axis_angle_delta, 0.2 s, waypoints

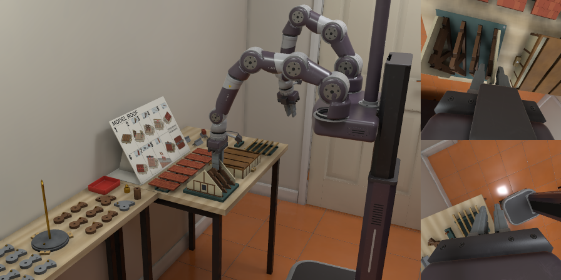R 319 -283 189, -15 -29 -94, -96 28 7, 18. L 505 213 89, 0 0 -100, -7 -100 0, 28. Base. Camera -182 1937 948, 36 -86 -37, -92 -39 0

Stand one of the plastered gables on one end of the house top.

right position: 0.0 0.0 0.0
left position: 0.0 0.0 -2.1; rotation: 0.05 1.00 0.01 0.1
base: 0.0 0.0 0.0
